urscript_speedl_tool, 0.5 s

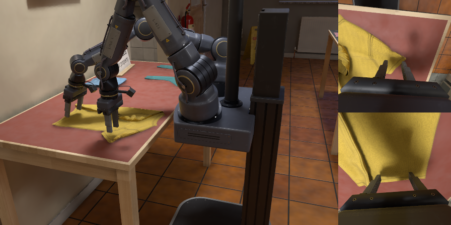R -440 529 1314, -26 96 9, -34 0 -94, 78. L -227 511 1098, 0 100 0, -34 0 -94, 39. Base. Camera 1364, -1 38 92, 100 2 0

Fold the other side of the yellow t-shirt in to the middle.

speedl(in_tool([-0.019, 0.023, -0.025, 0.00, -0.05, 0.00]), a=5) # right
rq_move(73) # right
speedl(in_tool([0.000, 0.000, 0.000, 0.00, 0.00, 0.00]), a=5) # left
rq_move(166) # left
set_base([0.000, 0.000, 0.000])
